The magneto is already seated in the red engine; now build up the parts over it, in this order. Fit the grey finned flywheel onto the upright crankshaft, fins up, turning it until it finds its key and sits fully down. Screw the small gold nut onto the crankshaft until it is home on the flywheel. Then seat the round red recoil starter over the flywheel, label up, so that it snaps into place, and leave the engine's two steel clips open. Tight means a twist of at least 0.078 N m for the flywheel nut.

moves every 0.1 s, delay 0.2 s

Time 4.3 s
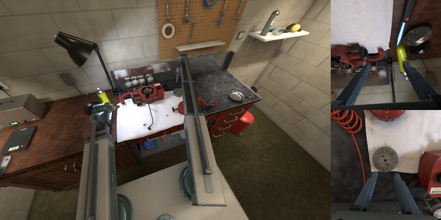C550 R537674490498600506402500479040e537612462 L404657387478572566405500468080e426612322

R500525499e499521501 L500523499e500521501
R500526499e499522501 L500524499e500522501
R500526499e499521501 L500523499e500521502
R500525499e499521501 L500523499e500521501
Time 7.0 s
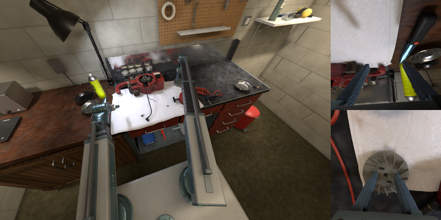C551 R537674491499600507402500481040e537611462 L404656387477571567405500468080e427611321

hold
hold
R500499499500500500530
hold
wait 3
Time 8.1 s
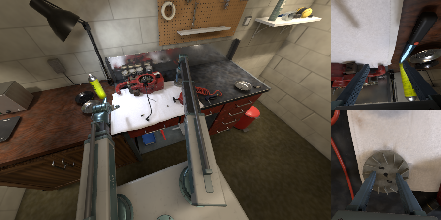C550 R538674491499600507402500481049e537612462 L404656387477571567405500468080e427612322

hold
hold
hold
hold
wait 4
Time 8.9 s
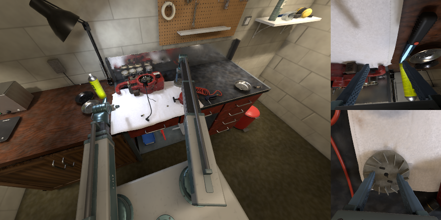C550 R538674491499600506402501480053e537612462 L404656387477571567405500468080e426612322

hold
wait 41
R500495499e500497500 L499495499e500497500
R500487499e500489500 L499488499e500489500
R500478499e500482500 L500479498e500482500
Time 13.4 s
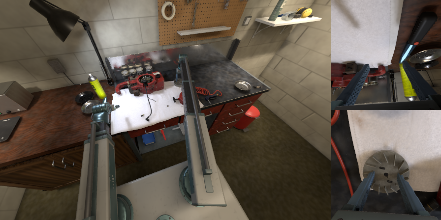C551 R538675491499600506402500481055e537611462 L404656387477571567405500468080e426611321

R500474498e500478500 L500475498e501478500
R500475498e500478500 L500476498e500478501
R500481499e500484500 L500483499e500484501
L500491499
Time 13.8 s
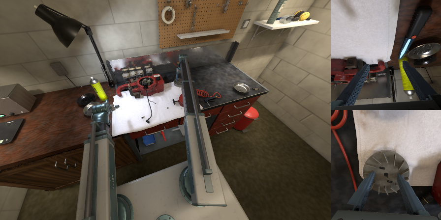C550 R538675491499600507402500481055e537613462 L404656387477571567405500468080e426613321

hold
hold
R500497499
hold
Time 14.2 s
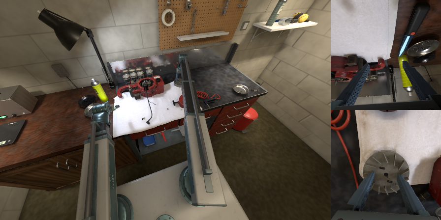C551 R537675491499600506402500481055e537611462 L404656387477570567405500468080e427611321

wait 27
R500496499 L500497498
R500490499e500493500 L500491498e500493501
R500482499e500484500 L500483499e500484501
R500474499e500480500 L500475499e500480500
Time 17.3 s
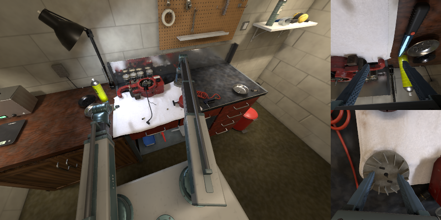C551 R537675491499600506402500481055e537611462 L404656387477571567405500468080e427611321

R501472499e501478500 L500473498e501478499
R503472499e502478500 L500474498e500478500
R505477500e502480501 L500479498e499480502
R505485500e502488502 L500487498e499488502
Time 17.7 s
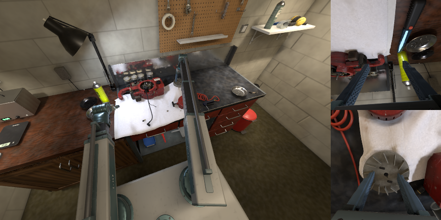C551 R537675490498600506402500480055e537611462 L404656387477570567405500468080e427611321

hold
hold
R503498498 L500499499
hold
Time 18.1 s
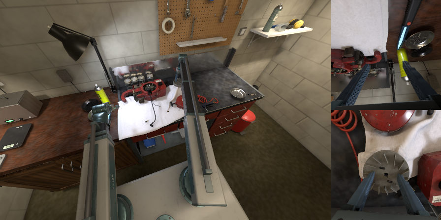C551 R537675491499600507402500481055e537612462 L404656387477571567405500468080e427612321

hold
hold
hold
hold
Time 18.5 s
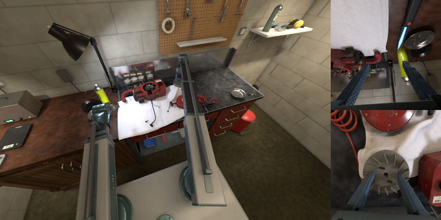C551 R537675491499600507402500481055e537612461 L404656387477571567405500468080e427612321

hold
hold
hold
hold
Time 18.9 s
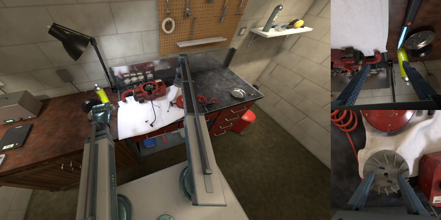C551 R537675491499600507402500481055e537612461 L404656387477571567405500468080e427612321

hold
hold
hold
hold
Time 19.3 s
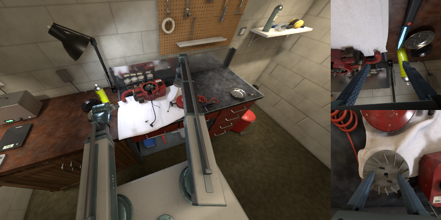C551 R537675491499600507402500481055e537612462 L404656387477571567405500468080e427612321

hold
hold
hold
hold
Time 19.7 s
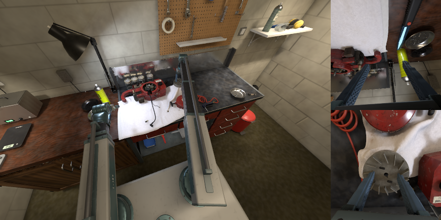C551 R537675491499600507402500481055e537612462 L404656387477571567405500468080e427612321

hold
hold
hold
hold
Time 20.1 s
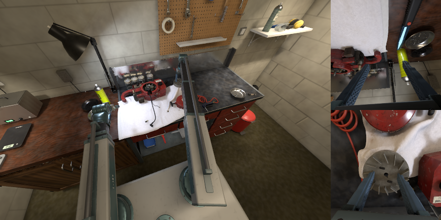C551 R537675491499600507402500481055e537612462 L404656387477571567405500468080e427612321

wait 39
R500497496499504502500
R498497494498508505500
R497497492498512506500
R496496490497514507500
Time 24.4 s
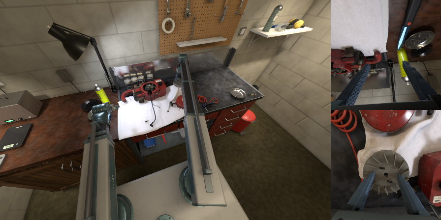C551 R537675490498600506401499483055e537612462 L404656387477571567405500468080e427612321

R494496489496515508500
R494495489495516509500
R495495490495516508500
R495494490494516508500
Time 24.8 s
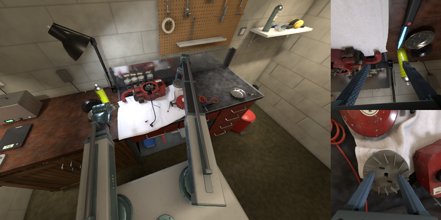C551 R534674487488599502401488506055e541611460 L404656387477571567405500468080e426611321

R494494490494515508500
R495493490494515508500
R496493491495512507500
R497493493496509505500
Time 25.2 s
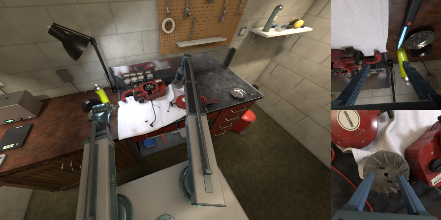C551 R532673483477597498407478530055e545612459 L404656387477571567405500468080e426612321

R498494495498505503500
hold
hold
hold
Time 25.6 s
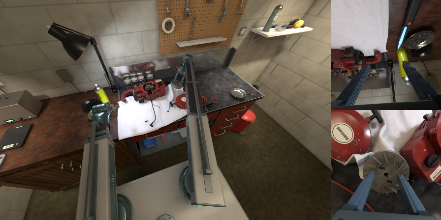C551 R531672481472596496412476540055e546611458 L404656387477571567405500468080e427612321

hold
hold
hold
hold
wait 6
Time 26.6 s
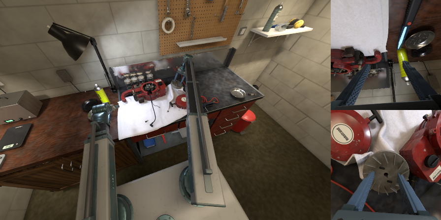C551 R531672481472596496412476540056e546611458 L404656387477571567405500468080e427611321

hold
hold
hold
hold
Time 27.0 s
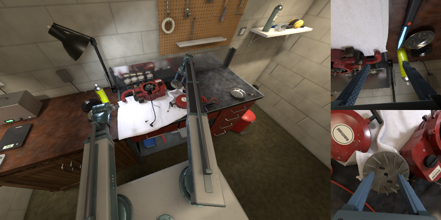C550 R531672481471596496412475541056e546612459 L404656387477571567405500468080e426612321

hold
hold
hold
hold
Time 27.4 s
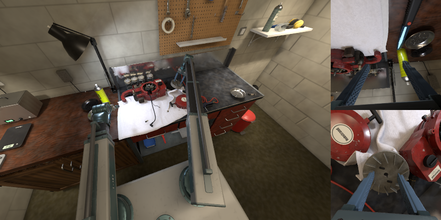C551 R531672481471596496412475541056e546612459 L404656387477571567405500468080e426612321

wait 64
R500492499e500495501 L500493499e500495501
R500485499e500487501 L500486498e500487501
R500478498e501482501 L500479498e500482500
R500476498e500479501 L499477498e500479501
R500479499e500482501 L499480499e500482501
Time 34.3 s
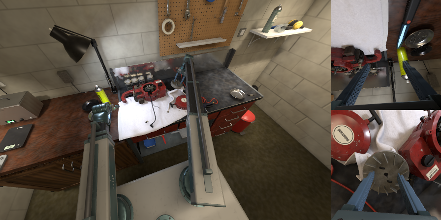C551 R531672481471596496412475541056e546613459 L404656387477571567405500468080e426613321

R499487499e500490501 L500489499e500490501
L500496498
hold
hold
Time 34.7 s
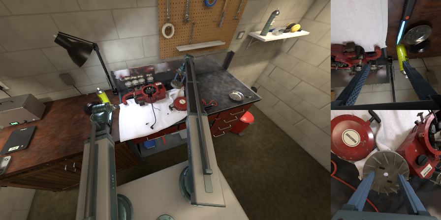C550 R531672481471596496412475541056e546612459 L404656387477571567405500468080e426612321

hold
hold
hold
hold
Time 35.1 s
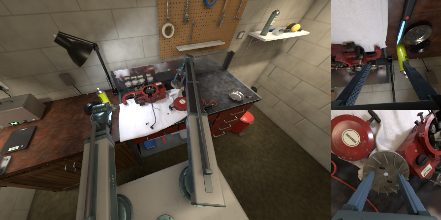C551 R531672481471596496412475541056e546612459 L404656387477571567405500468080e426612321

hold
hold
hold
hold
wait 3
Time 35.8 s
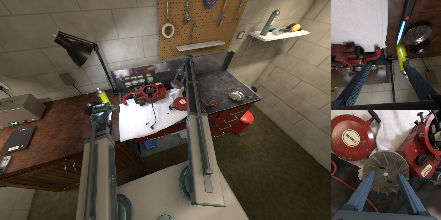C551 R531672481471596496412475541056e546612459 L404656387477571567405500468080e426612321

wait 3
R500498500498508498500
R499500502497516496500
R498501503496522494500
R498501504495527492500
R498501505495529492500
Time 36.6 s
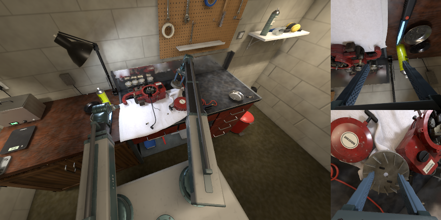C551 R531673482475597498419480555056e543612459 L404656387477571567405500468080e426612321

R498500504496530492500
R499500504498530493500
R498499504499530493500
R499499505499530493500
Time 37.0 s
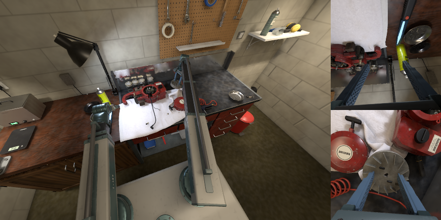C551 R530674485486599500449493586056e537612460 L404656387477571567405500468080e426612321

R499498505499530493500
R499498505500530493500
R498497504502529493500
R498497503502524495500
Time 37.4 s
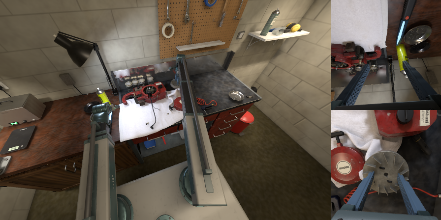C551 R530675487498600502492498600056e530612461 L404656387477571567405500468080e426612321

R499497501502517497500
R500497500501508498500 L500498499
R500497498500502499500
hold
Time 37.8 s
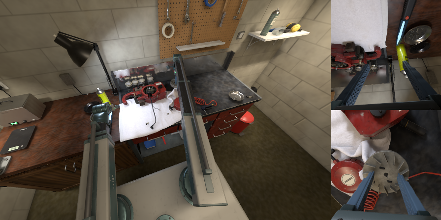C551 R529675489506600504524494597056e526612461 L404656387477571567405500468080e427612321

hold
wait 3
R500496499 L500497498
R500491499e500493501 L500492498e500493501
R500484499e500486500 L500485499e500486501
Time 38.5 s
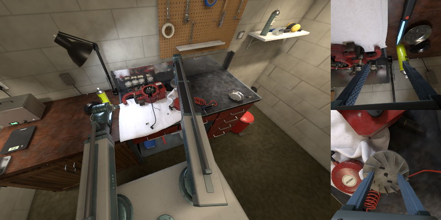C551 R529675489506600504524494597056e526611462 L404656387477571567405500468080e427611321

R499479498e499482500 L500480499e500482502
R499481498e499484500 L499482498e500484501
L499490498
R500496499
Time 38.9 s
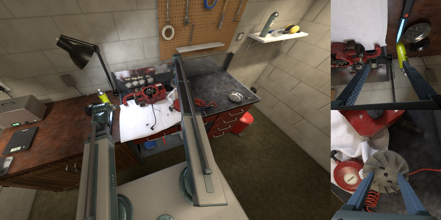C551 R529674489506600504524494597056e525611462 L404656387477571567405500468080e426611321

hold
hold
hold
hold
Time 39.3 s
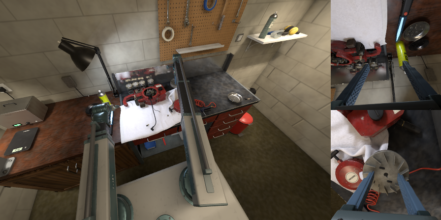C551 R529675489506600504524494597056e525612462 L404656387477571567405500468080e426612321

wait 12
R500495499 L500496499
R500488499e500491500 L500489499e500491501
R500482498e500485500 L500483498e500485501
R500481498e500484500 L500482498e500484501
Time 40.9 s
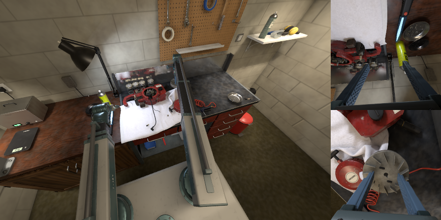C551 R529675489506600504524494597056e526611462 L404656387477571567405500468080e426611321

R500486498e500489500 L500487498e500489501
hold
R499498499
hold
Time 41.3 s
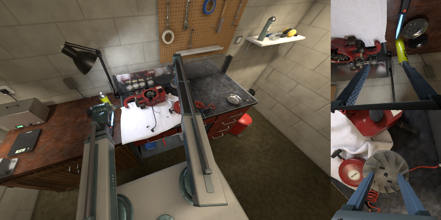C550 R529674489506600504524494597056e526612462 L404656387477571567405500468080e426612321

hold
hold
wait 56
R485498494
R468498490
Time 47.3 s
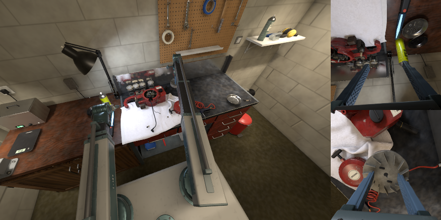C551 R529675489506600504524495597056e525611462 L404656387477571567405500468080e427611321

R452497486499499500500
R445498484
R442498483499499500500
R441498482498499500500
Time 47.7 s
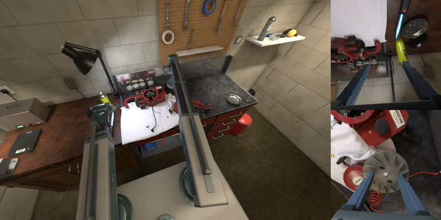C551 R517675486506600503523495597056e515611459 L404656387477571567405500468080e427611321

R441498482498499500500
R441498483498499500500
R442498483499499500500
R444498483499499500500
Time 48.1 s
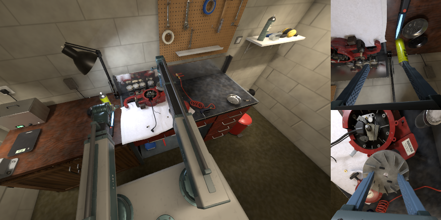C551 R488675478506600501522498598056e486611452 L404656387477571567405500468080e427611321

R454498485499499500500
R468498490499499500500
R484498495
R496498498
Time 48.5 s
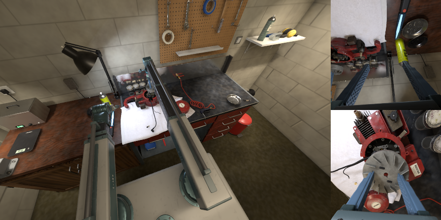C550 R468674472507600499521499598056e471612449 L404656387477571567405500468080e427612321

hold
hold
hold
hold
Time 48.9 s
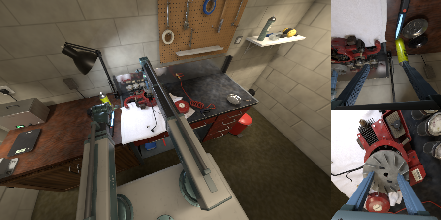C551 R463674471507600499520500598056e467612448 L404656387477571567405500468080e427612321

hold
R500500499 L500501499
R500507499e499509501 L500507499e500509501
R500514499e500516501 L500514499e500516501
R501517499e500519501 L501518499e500519501
R501514499e500516501 L501515499e500516501
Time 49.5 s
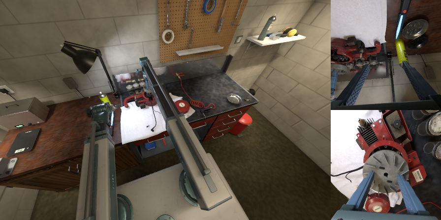C550 R463674471507600499520500598056e467611448 L404656387477571567405500468080e427611321

R500506498e500509501 L501507498e500509501
R500499498
hold
hold
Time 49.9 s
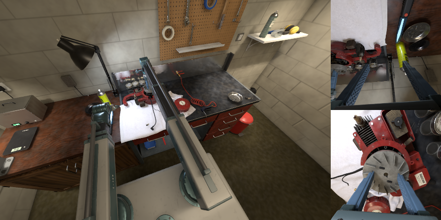C551 R463675471507600499520500598056e467611448 L404656387477571567405500468080e427611321

L500498499
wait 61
R502497498
R503497498
R503497498
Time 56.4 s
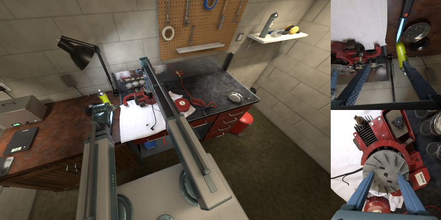C551 R463675471507600499520500598056e467612448 L404656387477571567405500468080e427612321

R501497498500499500500
hold
hold
hold
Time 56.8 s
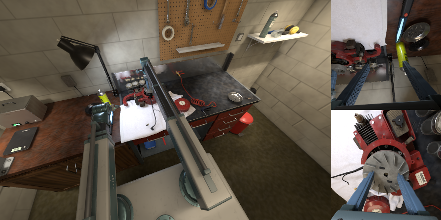C551 R464674470507600499519500598056e468612448 L404656387477571567405500468080e427612321

hold
R501498499
R501502499e500504501 L500502499e500504501
R500509499e500512501 L500510499e500512501
R500516499e499518501 L500517499e500518501
R500518499e500520501 L500519499e500520501
R500514499e500517501 L501515499e500517501
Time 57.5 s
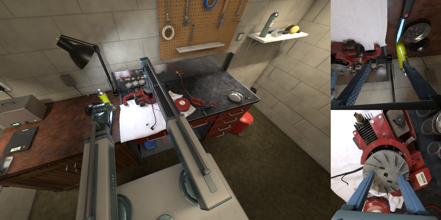C550 R464674471507600499519500598056e468613448 L404656387477571567405500468080e427613321

R500506499e500508501 L501506498e500508501
hold
R501496498
hold
